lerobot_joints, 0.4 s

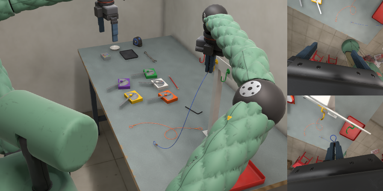R joints 119 -7 -101 59 -58 92 -144, 793 302 413, 0 0 -100, 47 -88 0, 5. L joints 16 125 1 106 128 -98 13, 513 605 517, 0 0 -100, 0 -100 0, 110. Torso joints 580. Camera -6 -544 1010, 43 73 -53, 86 -52 -1
{"right_j1.pos": 119.2, "right_j2.pos": -7.0, "right_j3.pos": -101.3, "right_j4.pos": 59.3, "right_j5.pos": -57.9, "right_j6.pos": 92.4, "right_j7.pos": -143.8, "right_grip.pos": 5, "left_j1.pos": 16.2, "left_j2.pos": 125.4, "left_j3.pos": 1.3, "left_j4.pos": 105.6, "left_j5.pos": 128.1, "left_j6.pos": -97.6, "left_j7.pos": 13.5, "left_grip.pos": 100, "t1.pos": 580.4}

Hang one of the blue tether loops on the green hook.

{"right_j1.pos": 119.1, "right_j2.pos": -5.6, "right_j3.pos": -101.3, "right_j4.pos": 60.2, "right_j5.pos": -58.2, "right_j6.pos": 92.5, "right_j7.pos": -144.4, "right_grip.pos": 0, "left_j1.pos": 16.2, "left_j2.pos": 125.4, "left_j3.pos": 1.3, "left_j4.pos": 105.6, "left_j5.pos": 128.1, "left_j6.pos": -97.6, "left_j7.pos": 13.5, "left_grip.pos": 100, "t1.pos": 580.4}
